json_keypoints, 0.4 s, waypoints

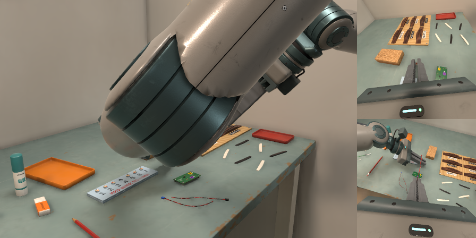R 446 312 974, 45 48 -76, 70 -71 -3, 2. L 603 417 841, 63 -50 -60, -64 -77 -2, 8. Camera -169 605 1167, 92 -27 -28, -28 -96 -1
{"right": {"points": [392.5, 254.8, 1064.9, 438.6, 320.0, 974.6, 454.3, 304.1, 973.9]}, "left": {"points": [527.8, 476.8, 912.0, 594.3, 405.9, 840.2, 612.2, 427.7, 840.8]}}

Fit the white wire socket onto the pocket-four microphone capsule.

{"right": {"points": [392.4, 254.7, 1064.7, 439.4, 319.2, 974.5, 453.5, 304.9, 973.9]}, "left": {"points": [524.1, 459.9, 875.5, 602.7, 386.6, 820.7, 617.8, 407.1, 820.8]}}
